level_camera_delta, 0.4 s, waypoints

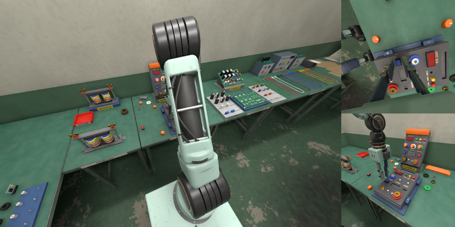R 4 578 552, 0 100 -1, -35 1 94, 29. Base. Camera 682, 0 72 69, 100 0 0

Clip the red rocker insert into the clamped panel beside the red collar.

R357505464500497499513
